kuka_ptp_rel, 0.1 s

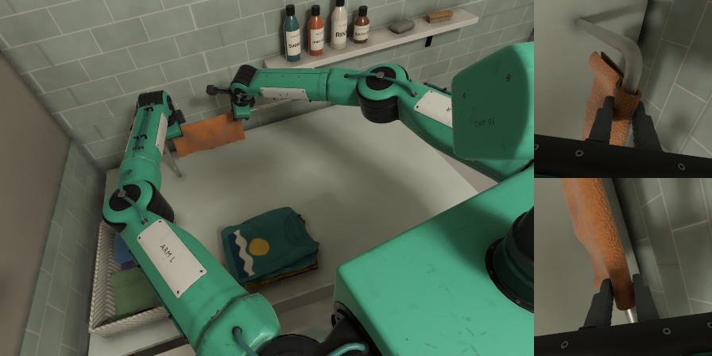R joints 93 -9 -111 30 -87 50 -34, 891 70 205, 56 14 -82, 82 -25 52, 23. L joints 86 22 -84 39 82 -57 -79, 922 264 200, 51 -13 -85, 85 -8 52, 22. Torso joints 695. Base. Camera 35 250 820, 65 -19 -74, -41 -90 -13

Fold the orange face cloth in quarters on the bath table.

R: PTP_REL {A1 0.13, A2 0.02, A3 -0.02, A4 0.22, A5 -0.03, A6 0.08, A7 0.20}
R: GRIP(21.5)
L: PTP_REL {A1 0.10, A2 -0.03, A3 0.07, A4 -0.07, A5 0.01, A6 -0.14, A7 -0.05}
L: GRIP(19.0)
